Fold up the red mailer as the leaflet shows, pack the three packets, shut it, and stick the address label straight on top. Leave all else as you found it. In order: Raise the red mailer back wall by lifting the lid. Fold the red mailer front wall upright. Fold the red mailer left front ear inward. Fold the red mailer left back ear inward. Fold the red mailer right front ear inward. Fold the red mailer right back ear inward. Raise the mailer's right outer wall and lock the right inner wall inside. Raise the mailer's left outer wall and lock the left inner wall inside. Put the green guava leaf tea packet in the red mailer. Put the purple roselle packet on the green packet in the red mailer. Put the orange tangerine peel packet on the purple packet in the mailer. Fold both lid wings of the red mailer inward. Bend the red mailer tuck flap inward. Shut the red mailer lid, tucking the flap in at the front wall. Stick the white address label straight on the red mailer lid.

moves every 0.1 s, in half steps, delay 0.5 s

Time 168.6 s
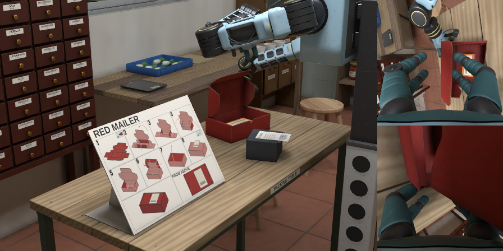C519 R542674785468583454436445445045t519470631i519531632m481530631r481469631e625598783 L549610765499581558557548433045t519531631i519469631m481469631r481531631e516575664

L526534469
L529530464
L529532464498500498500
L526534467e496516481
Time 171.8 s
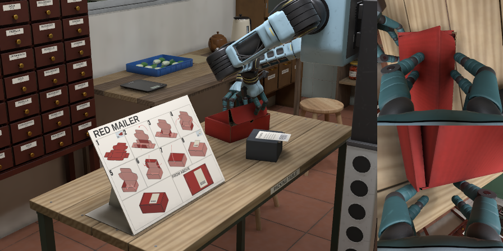C519 R542674785468583455436446445045t518469631i519530631m481530631r481469631e624598783 L560657752517591538564519426049t519531631i519465631m481451628r481528631e524593661

Li500499500m500528497
L506510493m500527496
L503508495m500526495r500495499
Lr500494499
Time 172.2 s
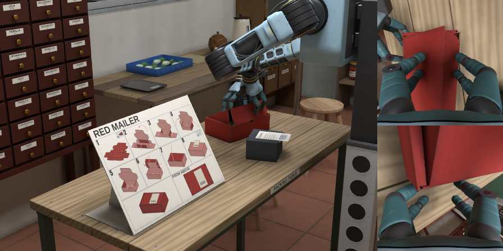C519 R542674785468583455436446446045t519469631i519531631m481530631r481469631e625598783 L559656753514590541564524427049t519532631i519468631m481461632r481535631e523593661

L503506495r500493499
L503504495r500492499
L503502495m500525494r500491499
L503502497m500525494r500490499
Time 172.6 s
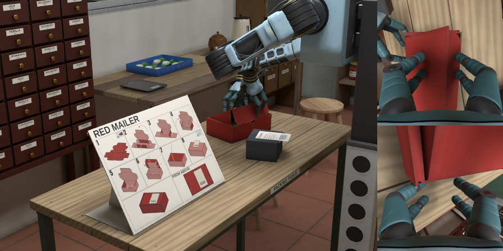C519 R542674785468583455436446445045t519470631i519531631m481530631r481469631e625598783 L559655753514590541564523426049t519532631i519467631m481465632r481538631e523592661

L503500497
L500500498r500488499
Lm500521495r500487499
Lr500486499
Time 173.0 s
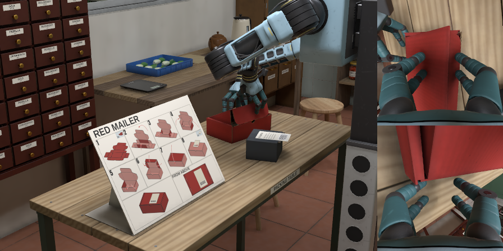C519 R542674785468583455436446445045t519470631i519531631m481530631r481469631e625598783 L559655753515590540564522426050t519533631i519467631m481467632r481537631e523592661

Lm500520495
R505498497 L503498495t500498500i500504499m500512497r500493499
R513500495500502500500 L504490493500500500500t500494499i500510498r500490499
R518500492 L501486494500502500500m500511498
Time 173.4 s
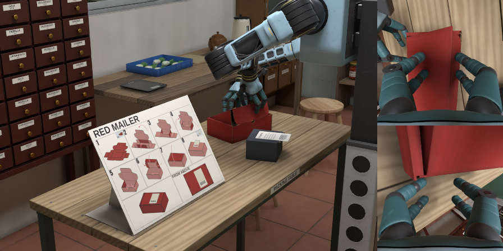C519 R542674785468583455436446445045t519470631i519531631m481530631r481469631e625598783 L559655753516591539564521426050t519533631i519467631m481470631r481538631e523592661

L496486501m500509498
L490492508497502497500r500492499
L487500511495500495500i500501500
L487506511495500495500t500500501i500499500m500506499r500494499
Lt500501501i500497501m500503500r500495500
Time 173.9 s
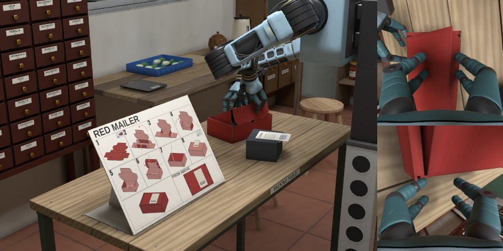C519 R543674785468583455436446446045t519470631i519531631m481530631r481469631e626598783 L559655753516591539564521426045t519531631i519470631m481470631r481537631e523592661

L495508503502500500500t500501500i500495501m500499501r500496500
L500514498508500508500i500495501m500497501r500497500
L504522493515500514500t499500500m500497501r500497500
Ri500500501 L509524490521500517500t500497500i500500501m500500501r500494500
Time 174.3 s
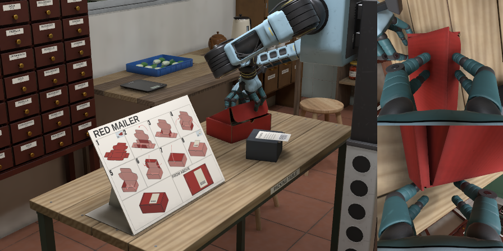C519 R545674785467583455436445446045t519469631i519531631m481530631r481469631e628598783 L558653754517591538563520425035t519528630i519476629m481473630r481536631e523591662

L509522490521500517500t500494499i500505499m500504499r500489499
Lm500506499
Lt500497500m500509499
Lt500500501i500501500m500509499r500494500
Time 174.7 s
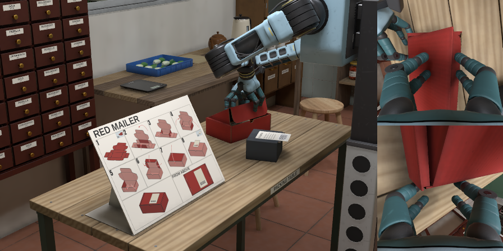C519 R544674785467583455436445446045t518469631i519531631m481530631r481469631e628598783 L557654755517591538563519425043t519532631i519472630m481474630r481539631e523591662

Lt500501501i500497501m500508500r500497501
Lt500502501i500496501m500506500r500498501
Lt500502500i500495501m500505500r500499501
L498504502498500498500t500502500i500496500m500504500
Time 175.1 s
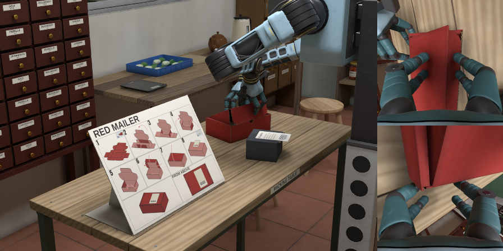C519 R544674785467583455436445446045t518469631i519530631m481530631r481469631e628598783 L559656753509588547561532428037t519528630i519475630m481469631r481536630e523593659

Ri500501500 L496496501497502495500i500497500r500499500
L490490506492502492500t500499500i500501500m500507500r500494500
L488486509487502487500t500496499i500506499m500511499r500490499
Ri500500499 L484488515483500484500m500509499r500488499
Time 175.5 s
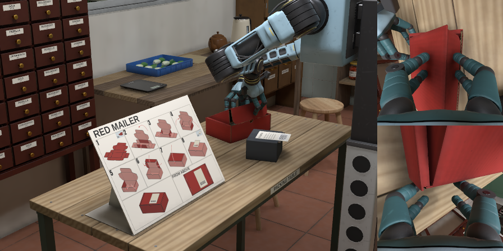C519 R544674785467583455436445446045t518469631i519530631m481530631r481469631e628598783 L558656753509587548561534428039t519529631i519474630m481468631r481537631e523594659

L484494517481500483500t500495499m500507499
L487498513485500486500t500496500m500505500r500491500
L490502508t500496500i500499500m500502500r500493499
Lt500497500i500497501m500500501r500497500
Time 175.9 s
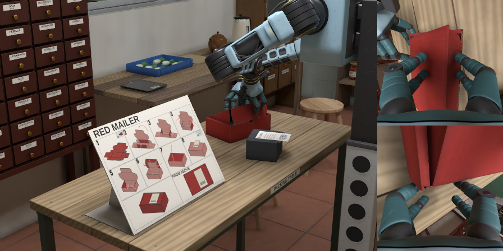C519 R544674785467583455436445446045t518469631i519531631m481530631r481469631e628599783 L558655754510588546561531427045t519532631i519470631m481470631r481539631e523593659

Lt500498500i500496501m500498501r500499500
Li500496501m500497501r500499500
Rt501500500i500500501 Lm500498501
Lt500494499i500502499m500502500r500495499
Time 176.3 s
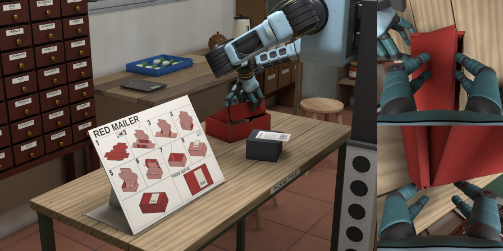C519 R544674785467583455436445446045t518470631i519531631m481530631r481469631e628598783 L556654756518591537562519424040t519532631i519476630m481475630r481535631e524591664

Lt500492499i500505499m500505500r500492499
L500506498503500503500t500491499i500506499m500507499r500491499
L501512494510500509500t500493499i500504499m500506499
L505520489517500514500t500496500i500499500m500504500r500497500
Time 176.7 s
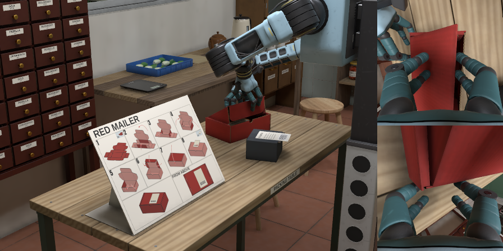C519 R544674785467583455436445446045t518470631i519531631m481530631r481469631e628598783 L556654756519591536563517424045t519533631i519473631m481473630r481537631e524591664

L507524485521500517500t500498500i500496501m500502500r500501500e496512472
L510522484517500514500t500499500i500498500m500501500r500501500
Rt499500500 L509514486507500506500t500499500i500501500m500500499r500499500
L509508488497500497500t500501500i500500499m500498500r500501500
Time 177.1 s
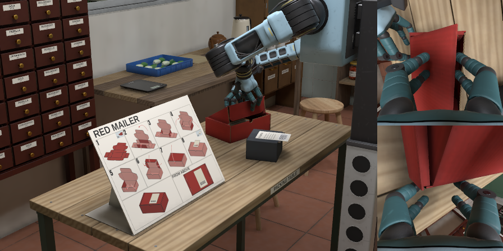C519 R544674785467583455436445446045t519469631i519531631m481530631r481469631e628598783 L556654756519591536563517424040t519532631i519476630m481473630r481534631e524591664

L509504490492500492500t500504500i500497500m500497500r500502500
L509504490488500489500t500502500i500498500m500499500r500500499
Ri500500499 L509504488488500489500t500503500i500495500m500497500r500501500
L509508488483500484500t500504500i500489501m500493500r500503500
